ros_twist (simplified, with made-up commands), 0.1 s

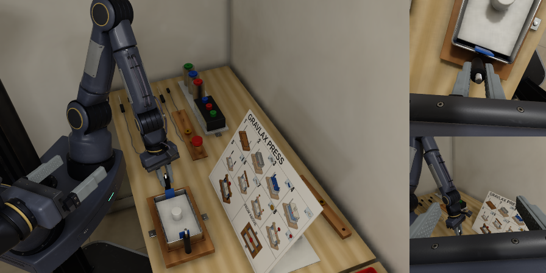R 357 -175 497, 14 99 -7, 97 -13 19, 110. L 337 155 99, 18 -13 -97, -57 -82 0, 19. Base. Camera 774 -526 993, -30 68 -67, 93 36 -5

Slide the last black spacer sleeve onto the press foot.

right_twist: {linear: {x: 0.000, y: 0.000, z: 0.000}, angular: {x: 0.00, y: 0.00, z: 0.00}}
right_gripper: {position: 0.110}
left_twist: {linear: {x: -0.003, y: 0.001, z: -0.007}, angular: {x: 0.05, y: 0.00, z: 0.00}}
left_gripper: {position: 0.000}
cmd_vel: {linear: {x: 0.000, y: 0.000}, angular: {z: 0.00}}
